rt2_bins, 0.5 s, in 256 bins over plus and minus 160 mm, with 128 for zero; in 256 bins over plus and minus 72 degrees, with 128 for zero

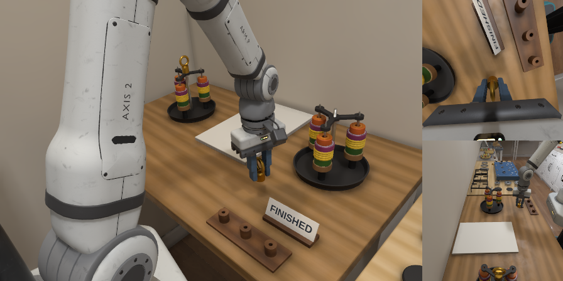R 432 154 933, 0 0 -100, -99 11 0, 24. Base. Camera 72 -319 1393, 39 76 -52, 85 -52 -11

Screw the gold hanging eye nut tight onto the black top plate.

0 195 119 205 128 128 168 255 128 128 128
